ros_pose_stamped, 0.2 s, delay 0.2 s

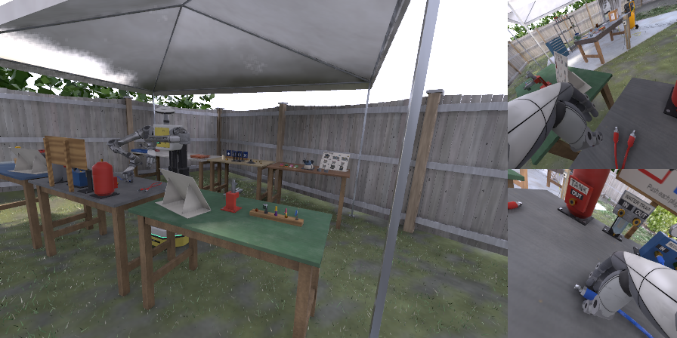R 465 -89 17, -2 14 -99, 100 -1 -2, 28, tips 15 29 135, 25 73 135, 6 73 135, -11 43 71. L 538 269 223, 17 -10 -98, -50 -86 0, 28, tips 15 -29 134, 25 -73 135, 7 -73 135, -11 -43 71. Base. Camera 1855 1884 586, -90 -40 -19, -41 91 4
right_pose: {position: {x: 0.4655, y: -0.0889, z: 0.0169}, orientation: {x: -0.711, y: -0.700, z: -0.044, w: 0.056}}
right_gripper: {position: 0.0281}
right_thumb: {thumb_x: 0.0149, thumb_y: 0.0286, thumb_z: 0.1346}
right_index: {index_x: 0.0253, index_y: 0.0731, index_z: 0.1355}
right_middle: {middle_x: 0.0062, middle_y: 0.0728, middle_z: 0.1345}
right_ring: {ring_x: -0.0107, ring_y: 0.0433, ring_z: 0.0709}
left_pose: {position: {x: 0.5382, y: 0.2694, z: 0.2230}, orientation: {x: 0.961, y: -0.259, z: 0.097, w: 0.025}}
left_gripper: {position: 0.0282}
left_thumb: {thumb_x: 0.0150, thumb_y: -0.0286, thumb_z: 0.1340}
left_index: {index_x: 0.0252, index_y: -0.0731, index_z: 0.1354}
left_middle: {middle_x: 0.0067, middle_y: -0.0729, middle_z: 0.1351}
left_ring: {ring_x: -0.0107, ring_y: -0.0433, ring_z: 0.0713}
base: {forward: 0.0000, left: 0.0000, turn_left: 0.000}

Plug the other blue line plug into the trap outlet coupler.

right_pose: {position: {x: 0.4635, y: -0.0882, z: 0.0139}, orientation: {x: -0.711, y: -0.700, z: -0.043, w: 0.058}}
right_gripper: {position: 0.0205}
right_thumb: {thumb_x: 0.0159, thumb_y: 0.0347, thumb_z: 0.1346}
right_index: {index_x: 0.0253, index_y: 0.0681, index_z: 0.1355}
right_middle: {middle_x: 0.0067, middle_y: 0.0698, middle_z: 0.1353}
right_ring: {ring_x: -0.0105, ring_y: 0.0437, ring_z: 0.0705}
left_pose: {position: {x: 0.5384, y: 0.2695, z: 0.2227}, orientation: {x: 0.961, y: -0.259, z: 0.097, w: 0.025}}
left_gripper: {position: 0.0281}
left_thumb: {thumb_x: 0.0146, thumb_y: -0.0278, thumb_z: 0.1344}
left_index: {index_x: 0.0259, index_y: -0.0738, index_z: 0.1362}
left_middle: {middle_x: 0.0066, middle_y: -0.0727, middle_z: 0.1351}
base: {forward: 0.0001, left: 0.0000, turn_left: 0.000}
